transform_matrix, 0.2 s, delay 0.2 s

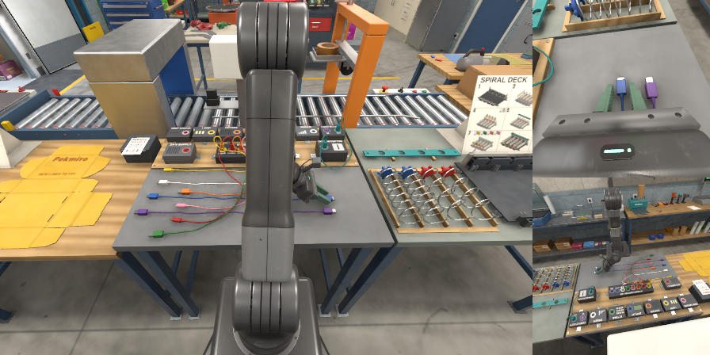R 408 -198 867, 0 -77 -64, -100 1 0, 28. Base. Head 0 45. Camera -87 0 1452, 71 0 -71, 0 -100 0
matrix: -0.009 -1.000 -0.005 0.408 -0.642 0.009 -0.766 -0.198 0.766 -0.004 -0.642 0.867; gripper: 0.028
base: 0.000 0.000 0.000
head: 0.001 0.784

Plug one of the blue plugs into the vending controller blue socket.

matrix: -0.008 -1.000 -0.004 0.408 -0.642 0.008 -0.766 -0.198 0.766 -0.004 -0.642 0.868; gripper: 0.000
